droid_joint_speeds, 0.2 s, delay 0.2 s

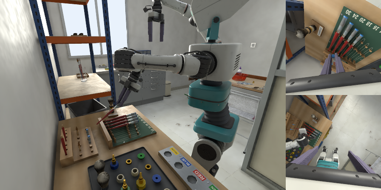R joints 146 -4 -123 44 152 -111 42, 440 -27 1338, 0 0 -100, 0 -100 0, 128. L joints 99 45 -110 112 65 -93 -10, 494 307 956, 29 44 -85, -92 -11 -37, 14. Torso joints 398. Base. Camera -148 869 1316, 59 -73 -34, -78 -62 -2

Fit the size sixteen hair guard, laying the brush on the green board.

[0.00, 0.01, 0.00, 0.01, 0.00, 0.00, 0.00, 0.00, -0.16, -0.28, -0.23, 0.28, -0.11, -0.27, -0.04, 1.00, 0.000, 0.000, 0.000, 0.00]
